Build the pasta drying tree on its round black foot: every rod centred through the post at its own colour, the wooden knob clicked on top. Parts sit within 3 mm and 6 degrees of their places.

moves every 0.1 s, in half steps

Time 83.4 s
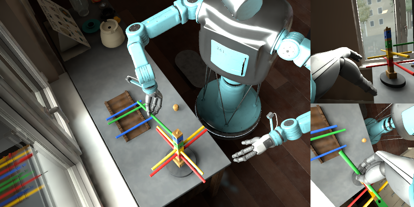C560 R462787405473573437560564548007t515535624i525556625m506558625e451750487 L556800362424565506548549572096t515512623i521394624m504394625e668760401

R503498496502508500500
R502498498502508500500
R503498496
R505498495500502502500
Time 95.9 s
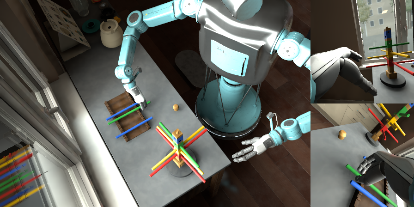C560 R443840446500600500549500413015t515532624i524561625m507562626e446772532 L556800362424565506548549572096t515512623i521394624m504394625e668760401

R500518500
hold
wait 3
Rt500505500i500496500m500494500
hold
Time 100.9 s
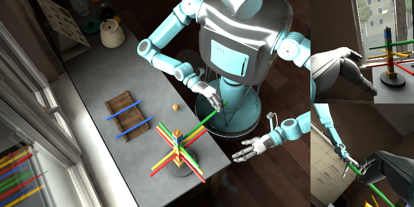C560 R536781403542571443545429445007t515535624i524558625m507557626e459786495 L556800362424565506548549572096t515512623i521394624m504394625e668760401

R500498500495500505500
R500498500497500505500
hold
R500500500
hold
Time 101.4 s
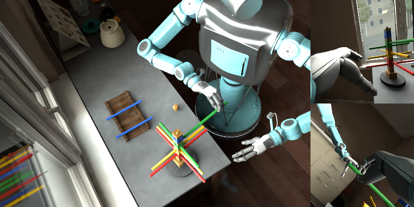C560 R536781403540571442547430447007t515535624i524558625m507557626e459785495 L556800362424565506548549572096t515512623i521394624m504394625e668760401

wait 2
R498500500498498502500
R496500497
R493500494
R491498494
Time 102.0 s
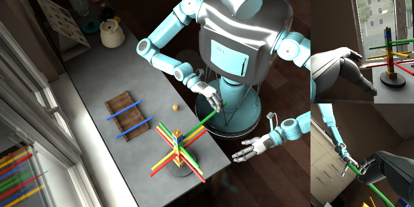C560 R536781403540570441548429448007t515535624i524558625m507557626e458784495 L556800362424565506548549572096t515512623i521394624m504394625e668760401

R488498491
R488500489
R491500492
hold
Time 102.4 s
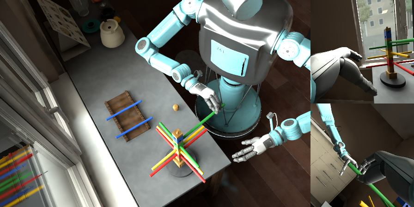C560 R533781401540570441548429448007t515535624i524558625m507557626e457782495 L556800362424565506548549572096t515512623i521394624m504394625e668760401

hold
hold
hold
R484502489
R466502475
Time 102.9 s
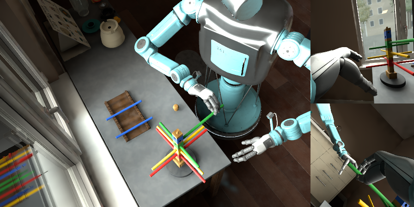C560 R531781399540570441548429448007t515535624i524558625m507557626e456781494 L556800362424565506548549572096t515512623i521394624m504394625e668760401

R453502462
R446500456
R440500453e482438486
R440500455500502500500
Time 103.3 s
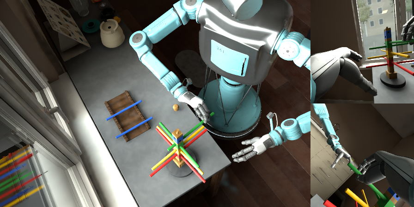C560 R519781390540570441548429448007t515535624i524558625m507557626e452768492 L556800362424565506548549572096t515512623i521394624m504394625e668760401

R444500456
R442500453
R451500459
R465500472
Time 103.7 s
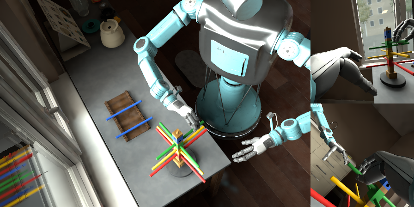C560 R508781381540570441547429448007t515535624i524558625m507557626e456775489 L556800362424565506548549573096t515512623i521394624m504394625e668760401

R480500486
hold
hold
hold
hold
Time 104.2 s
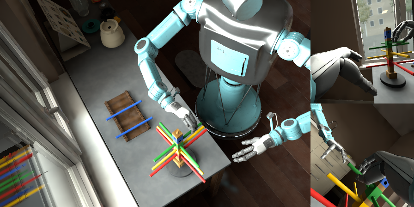C560 R507781380540570441548429448007t515535624i524558625m507557626e457775487 L556800362424565506548549572096t515512623i521394624m504394625e668760401

R496500497
R495500495t499513496m499492496
R496500497
hold
hold
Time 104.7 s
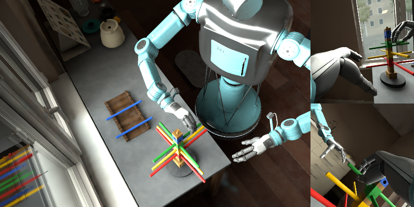C560 R506781379540570441547429448007t515535624i524557625m506557626e458776487 L556800362424565506548549572096t515512623i521394624m504394625e668760401

R500500500
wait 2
R504500503
R505500503
R504500503
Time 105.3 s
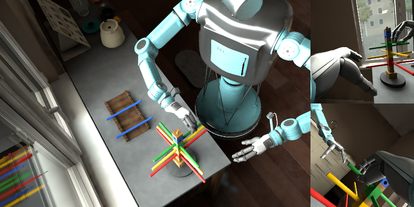C560 R507781380540570441548429448007t515535624i524558625m506557626e458776487 L556800362424565506548549572096t515512623i521394624m504394625e668760401

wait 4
Rt500507498i499498499m500496498
Rt499500500i500499500m500499500
Rt500499500i500501500m500501500
Rt500499500i500502500m500502500
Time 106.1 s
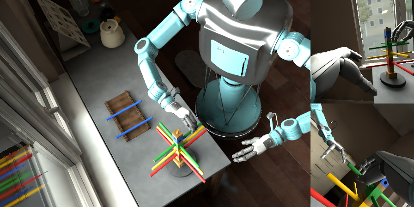C560 R507781380540570441548429448010t515533625i524558625m506558626e457776487 L556800362424565506548549572096t515512623i521394624m504394625e668760401

Rt500498500i500503500m500502500
Rt500498500i500503500m500503500
Rt500497500i500503500m500503500
Rm500504499
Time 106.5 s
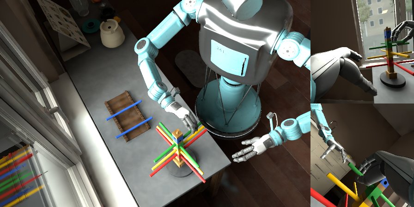C560 R507781380540570441548429448016t514531625i524562625m506561626e457776487 L556800362424565506548549572096t515512623i521394624m504394625e668760401

hold
hold
Rt501500500
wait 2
R490480516t500503499
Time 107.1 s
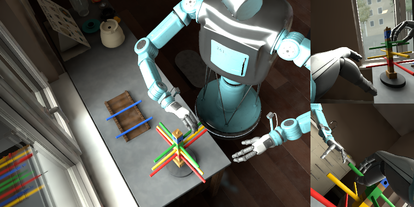C560 R507781380540570441548429448019t515530625i524563625m506564625e457776487 L556800362424565506548549572096t515512623i521394624m504394625e668760401

R476464536t500507498i500499500m500498499e469472532
R453472558502502502500t500502500i500501500m500499500
R434496570505506505500t500504499i500498499m500498499
R421526574507508507500t501508498i499496499m500496499
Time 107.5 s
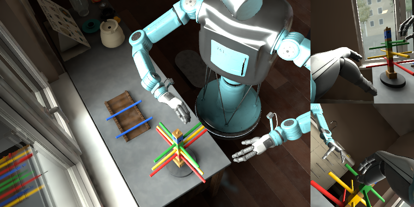C560 R497777391537572441548431445014t515534624i524562625m506562625e450771499 L556800362424565506548549572096t515512623i521394624m504394625e668760401

R418548573506508509500t501511497i499495499m500495498
R415560574508508510500e486510589
R413560574508508510500t499493502i501504501m500502501e490502586
R413558574508510510500t499489503i501504501m500504502e495502583
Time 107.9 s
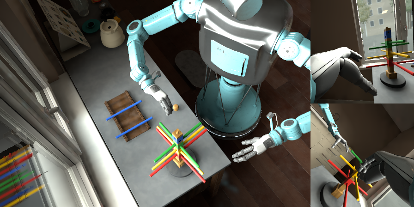C560 R479788407528577443548437439002t516542622i523559624m506558623e446773518 L556800362424565506548549572096t515512623i521394624m504394625e668760401

R416560572508510510500i501503501m500503502e500502578
R416562572508510510500t500495501e503500572
R413560574508510510500e505496566
R413560574508510510500e508494561
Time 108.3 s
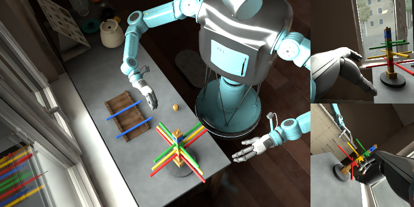C560 R460801423518582445548444432015t515532624i524562625m506562625e447773534 L556800362424565506548549572096t515512623i521394624m504394625e668760401

R414560572508510510500e509494553
R416560572508510510500e509494545
R416562572508508510500e508494538
R416562570508508512500
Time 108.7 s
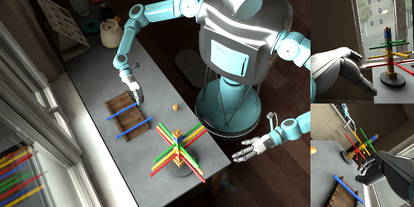C560 R441814438508586449547452426015t515532624i524562625m506562625e449772544 L556800362424565506548549572096t515512623i521394624m504394625e668760401

R421566567506510509500
R438570553505508507500
R456570536505506505500
R478556518
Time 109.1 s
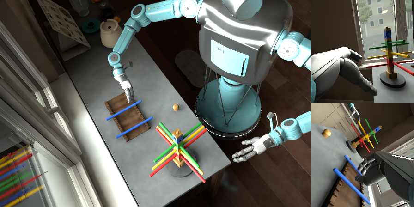C560 R427829450501588452545457422015t515532624i524562625m506562625e451775546 L556800362424565506548549572096t515512623i521394624m504394625e668760401

R493538505
R500520500
hold
hold
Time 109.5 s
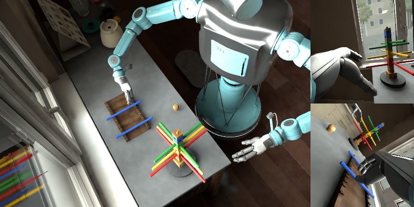C560 R426834451500588452545457421015t515532624i524562625m506562625e452778545 L556800362424565506548549572096t515512623i521394624m504394625e668760401

hold
hold
R500518488
R499534477
R499538477
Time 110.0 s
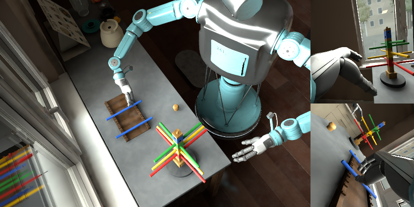C560 R426838448500588452545457421015t515532624i524562625m506562625e452781541 L556800362424565506548549572096t515512623i521394624m504394625e668760401

R499528484500500502500e501512476
R502514492e499502487
R500504498e499500496
Re500502500
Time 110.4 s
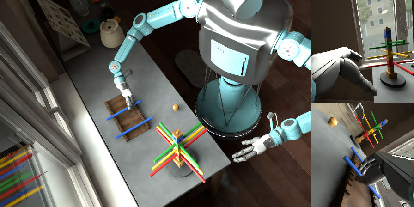C560 R426841446500588452545458421015t515532624i524562625m506562625e453783538 L556800362424565506548549572096t515512623i521394624m504394625e668760401

hold
hold
hold
Rt500503500i500498500m500497500
Rt500505500i500496500m500495500
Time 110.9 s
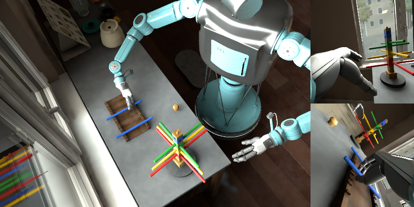C560 R426842446500588452545458421012t515533624i524561625m506560625e453783538 L556800362424565506548549572096t515512623i521394624m504394625e668760401

Rt500505500i500496500m500495500
Rt500499500i500496500m500499500
Rt500502499i499500500m500498499
Rt501507498i499498499m500496498
Rt501513496i499497498m500494497
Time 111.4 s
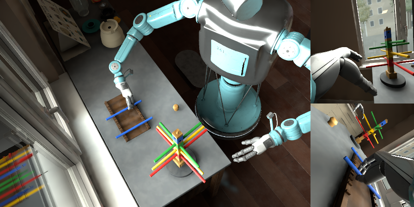C560 R426841446499588452545458421009t515534624i523559625m507558626e453783538 L556800362424565506548549572096t515512623i521394624m504394625e668760401

Rt501514495i499495498m499493497
Rt501513496
hold
hold
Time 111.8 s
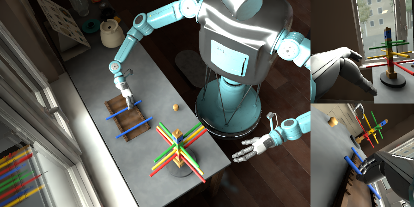C560 R426842446499588452545458421007t515536624i523558625m506558625e453783538 L556800362424565506548549572096t515512623i521394624m504394625e668760401

R500474498
R501446496502498502500
R506424489502490509500
R517416479503480517500
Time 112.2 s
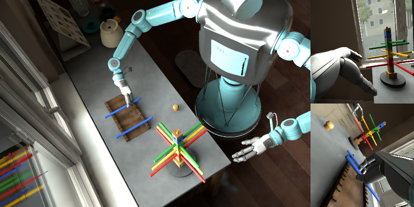C560 R426832445498588453549460422007t515536624i523559625m506558625e451778541 L556800362424565506548549572096t515512623i521394624m504394625e668760401

R523418466502466529500
R529428457504456540500
R535434450506452542500
R535436450506452542500e481472445
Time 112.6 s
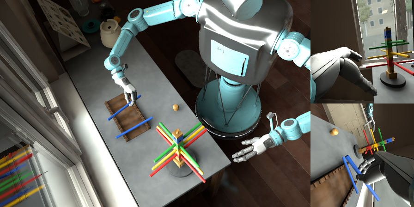C560 R432816437489588454577478440007t515536624i523559625m506558625e447772535 L556800362424565506548549572096t515512623i521394624m504394625e668760401

R533436452506452542500
R533436452506452542500
R534436452504452542500
R534436452504452542500
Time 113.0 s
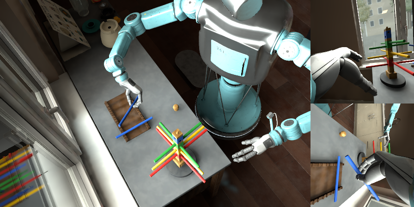C560 R439802426478584451596508472007t515536624i523559625m506558625e444766521 L556800362424565506548549572096t515512623i521394624m504394625e668760401

R533436452506452542500
R533438452505452544500
R533436452505452544500t500512496
R532436454506454542500
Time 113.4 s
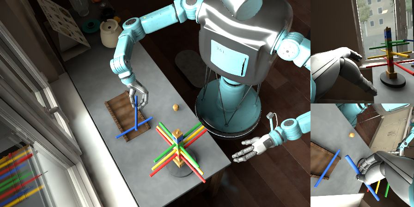C560 R446788416471578444592539507007t515536624i523559625m506558625e445758504 L556800362424565506548549572096t515512623i521394624m504394625e668760401

R532438454506454542500e517446430
R536438454504452542500
R541440458504454542500
R550450463504458540500
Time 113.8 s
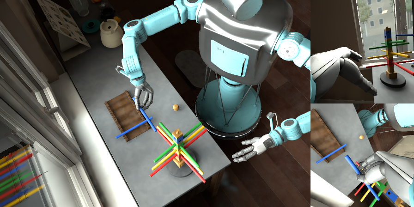C560 R453774406468570436567564537007t515536624i523559625m506558625e449747490 L556800362424565506548549572096t515512623i521394624m504394625e668760401

R556474477503472525500
R555498491
R538508492
R524504484500500500500
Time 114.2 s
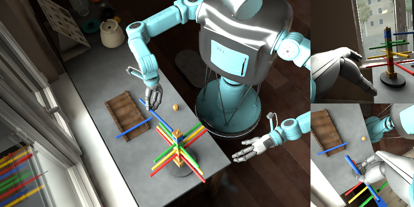C560 R464772402469567433554570546007t515536624i523559625m506558625e452744484 L556800362424565506548549572096t515512623i521394624m504394625e668760401

R511502488
hold
R500500500
hold
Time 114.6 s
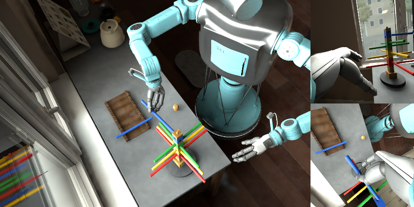C560 R465772401469568433554570546007t515536624i523559625m506558625e453744482 L556800362424565506548549572096t515512623i521394624m504394625e668760401

hold
hold
hold
R500496498505502503500
R503494496509504508500
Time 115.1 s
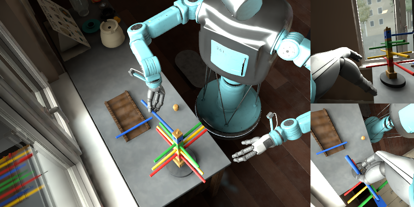C560 R465771400467569435553570547007t515536624i523559625m506558625e454744482 L556800362424565506548549572096t515512623i521394624m504394625e668760401

R503494495507504506500t499512496
R500498498
R500500500500500500500
hold
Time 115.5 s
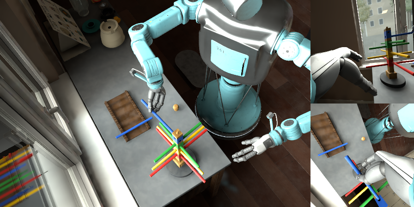C560 R466771400465569437553570548007t514536624i523558625m506558626e456742479 L556800362424565506548549572096t515512623i521394624m504394625e668760401

hold
hold
R502500500498502500500
R505500497
R506500493
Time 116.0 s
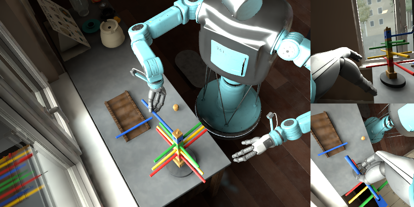C560 R466771400464569437553571547007t514536624i523558625m506558626e455743480 L556800362424565506548549572096t515512623i521394624m504394625e668760401

R508500489
R511500488
hold
hold
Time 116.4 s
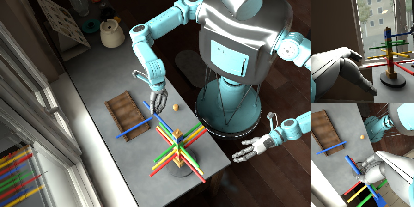C560 R468771398464569437553571547007t514536624i523559625m506558626e457742478 L556800362424565506548549572096t515512623i521394624m504394625e668760401

hold
hold
hold
R511500484
R523498468
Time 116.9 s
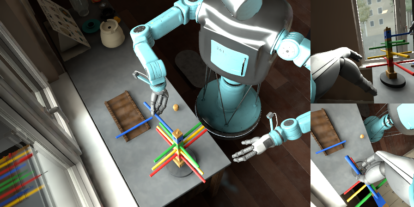C560 R469771396465569437553571547007t514536624i523559625m506558626e458742476 L556800362424565506548549572096t515512623i521394624m504394625e668760401

R534498456
R539500451
R544500446
R546500444e557482453
